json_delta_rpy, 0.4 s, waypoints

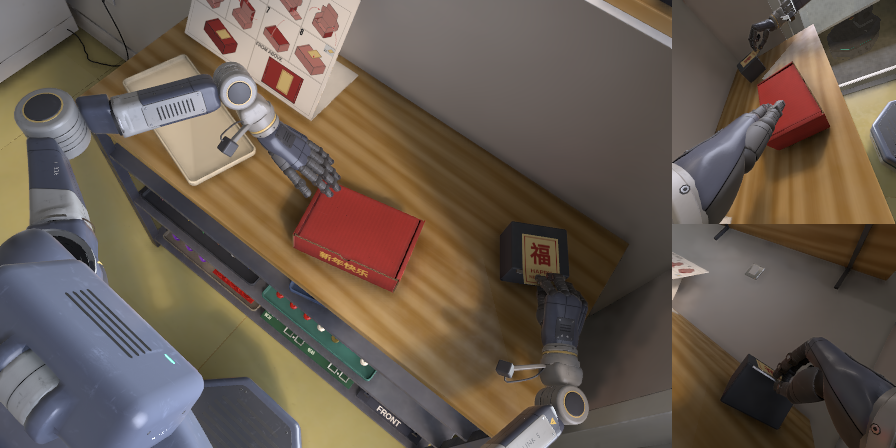R 701 -329 904, 70 44 -57, 48 31 82, 0, tips 15 39 125, 25 54 126, 6 54 126, -10 40 66, -22 39 60. L 519 197 928, -9 2 -100, -39 92 5, 29, tips 56 -104 75, 27 -143 97, 4 -153 102, -18 -145 98, -40 -123 85. Base. Camera 104 -196 1889, 38 23 -89, 65 -76 8

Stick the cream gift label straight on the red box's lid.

{"right": {"position": {"x": 0.3, "y": 0.3, "z": -0.4}, "thumb": {"thumb_x": 5.0, "thumb_y": 35.4, "thumb_z": -19.0}, "index": {"index_x": -4.7, "index_y": -18.6, "index_z": -9.2}, "middle": {"middle_x": -1.8, "middle_y": -15.8, "middle_z": -9.5}, "ring": {"ring_x": 0.0, "ring_y": 0.0, "ring_z": -3.0}, "little": {"little_x": 1.0, "little_y": 0.0, "little_z": -3.0}}, "left": {"position": {"x": 0.1, "y": -0.1, "z": -0.1}, "grip": 0.30, "thumb": {"thumb_x": -0.1, "thumb_y": -0.3, "thumb_z": 0.2}, "index": {"index_x": 0.1, "index_y": 0.0, "index_z": -0.1}, "middle": {"middle_x": 0.1, "middle_y": -0.2, "middle_z": -0.2}, "ring": {"ring_x": 0.1, "ring_y": 0.1, "ring_z": -0.6}, "little": {"little_x": 0.1, "little_y": 0.0, "little_z": 0.0}}, "base": {"forward": 0.0, "left": 0.1, "turn_left": 0.0}}
